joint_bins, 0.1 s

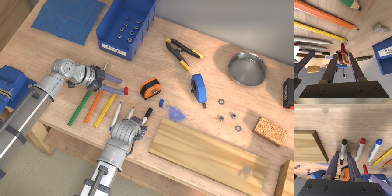R joints 1 30 42 -3 -61 7, 639 -191 18, 49 -6 -87, 12 99 0, 26. L joints -8 86 121 40 -63 -62, 737 -68 63, 36 -64 -68, 87 50 0, 36. Torso joints 616. Camera 216 -317 1162, 42 11 -90, 36 -93 5

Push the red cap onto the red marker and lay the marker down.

128 128 128 128 128 128 82 128 128 128 128 128 128 113 128
